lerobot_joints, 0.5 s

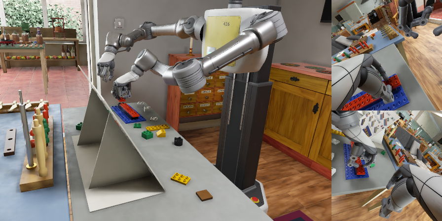R joints 26 84 -37 125 75 -46 8, 549 -379 114, 0 0 -100, 77 64 0, 15, tips 16 28 122, 17 73 124, 7 47 80, -11 44 71. L joints 65 5 -82 97 24 -89 105, 532 -235 52, 0 -15 -99, -100 5 -1, 5, tips 17 -35 123, 19 -65 125, 7 -48 68, -11 -46 61. Torso joints 670. Base. Camera 985 863 414, -52 -79 -33, -85 53 5
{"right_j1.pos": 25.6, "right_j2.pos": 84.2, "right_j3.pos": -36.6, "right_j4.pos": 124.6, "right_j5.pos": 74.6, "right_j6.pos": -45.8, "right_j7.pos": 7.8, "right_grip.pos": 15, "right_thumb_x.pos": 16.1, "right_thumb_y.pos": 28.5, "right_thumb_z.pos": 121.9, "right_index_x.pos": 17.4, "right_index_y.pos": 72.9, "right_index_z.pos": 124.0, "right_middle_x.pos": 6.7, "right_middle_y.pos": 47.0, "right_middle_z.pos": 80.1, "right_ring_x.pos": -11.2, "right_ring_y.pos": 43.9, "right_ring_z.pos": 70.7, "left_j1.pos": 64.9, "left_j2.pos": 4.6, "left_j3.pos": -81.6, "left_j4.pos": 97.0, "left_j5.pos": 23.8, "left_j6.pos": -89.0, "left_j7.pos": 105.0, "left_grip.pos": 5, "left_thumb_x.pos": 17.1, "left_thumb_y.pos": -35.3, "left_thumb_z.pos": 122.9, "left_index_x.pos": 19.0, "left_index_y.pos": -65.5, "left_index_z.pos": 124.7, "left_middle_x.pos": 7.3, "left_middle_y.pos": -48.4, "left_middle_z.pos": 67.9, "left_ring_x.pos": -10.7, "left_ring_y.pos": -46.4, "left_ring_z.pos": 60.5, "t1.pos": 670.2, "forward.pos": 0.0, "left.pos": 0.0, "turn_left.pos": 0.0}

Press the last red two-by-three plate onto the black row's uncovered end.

{"right_j1.pos": 25.6, "right_j2.pos": 84.2, "right_j3.pos": -36.6, "right_j4.pos": 124.6, "right_j5.pos": 74.5, "right_j6.pos": -45.8, "right_j7.pos": 7.8, "right_grip.pos": 15, "right_thumb_x.pos": 16.0, "right_thumb_y.pos": 28.4, "right_thumb_z.pos": 121.8, "right_index_x.pos": 17.4, "right_index_y.pos": 72.6, "right_index_z.pos": 124.0, "right_middle_x.pos": 6.6, "right_middle_y.pos": 47.2, "right_middle_z.pos": 80.3, "right_ring_x.pos": -11.2, "right_ring_y.pos": 43.7, "right_ring_z.pos": 70.1, "left_j1.pos": 64.2, "left_j2.pos": 3.5, "left_j3.pos": -82.7, "left_j4.pos": 95.8, "left_j5.pos": 22.2, "left_j6.pos": -91.3, "left_j7.pos": 107.1, "left_grip.pos": 0, "left_thumb_x.pos": 18.1, "left_thumb_y.pos": -48.6, "left_thumb_z.pos": 118.2, "left_index_x.pos": 21.3, "left_index_y.pos": -51.4, "left_index_z.pos": 117.6, "left_middle_x.pos": 7.3, "left_middle_y.pos": -48.3, "left_middle_z.pos": 68.3, "left_ring_x.pos": -10.7, "left_ring_y.pos": -46.4, "left_ring_z.pos": 60.4, "t1.pos": 670.2, "forward.pos": 0.0, "left.pos": 0.1, "turn_left.pos": 0.0}
